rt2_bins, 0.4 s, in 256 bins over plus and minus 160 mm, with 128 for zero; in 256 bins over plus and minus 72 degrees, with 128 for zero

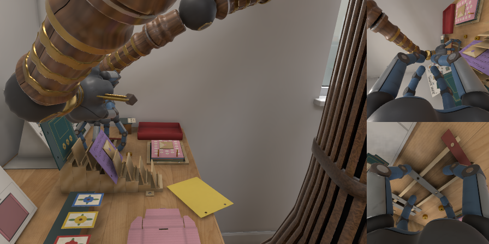R 773 -52 22, 0 0 -100, -97 -24 0, 116, tips 0 -68 179, 63 0 179, 0 68 179, -64 0 179. L 634 195 295, 14 -98 -17, -69 3 -73, 27, tips 0 24 179, 23 0 179, 0 -23 179, -24 0 179. Base. Camera 317 799 434, 15 -94 -30, -98 -18 6

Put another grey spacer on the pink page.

0 118 128 145 128 128 128 122 128 127 128 130 128 128 128 130 128 126 128 128 128 128 128 128 128 128 219 128 128 128 128 128 128 128 128 128 128 128 128 128 128 128
